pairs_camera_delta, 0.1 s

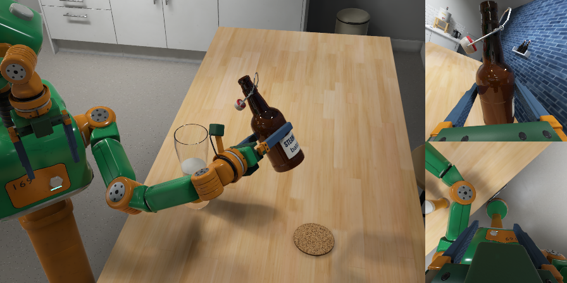R -322 46 914, 3 78 63, -85 35 -39, 80. L 136 -24 1028, 64 -47 60, 62 -14 -77, 76. Camera 1828, -3 -78 -63

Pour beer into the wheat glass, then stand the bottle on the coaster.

R: position x=-1 y=+0 z=+0 rotation rx=+0.0 ry=+0.0 rz=+0.0 | L: position x=-21 y=+25 z=-19 rotation rx=-4.3 ry=+0.5 rz=-5.9 grip=-10
